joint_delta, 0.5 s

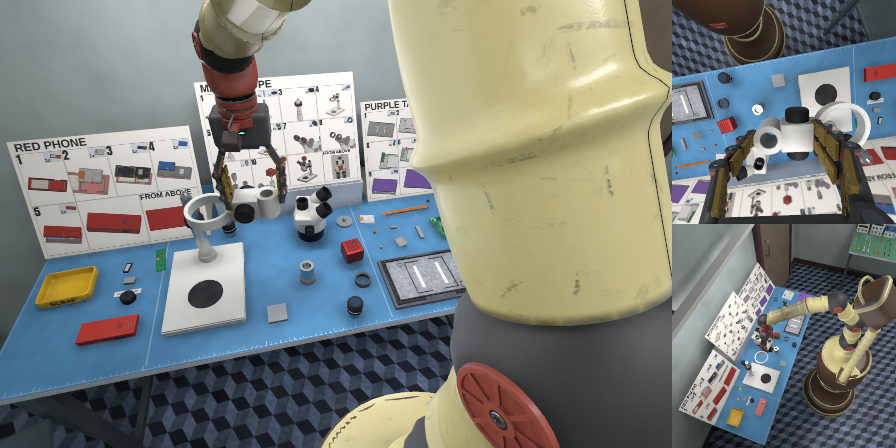R joints -25 4 23 91 0 61 26, 521 232 273, 0 0 -100, 2 100 0, 87. Torso joints 181. Base. Camera -13 137 695, 72 -9 -69, -11 -99 1

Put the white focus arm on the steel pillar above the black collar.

R449574446383500595012490 B500500500
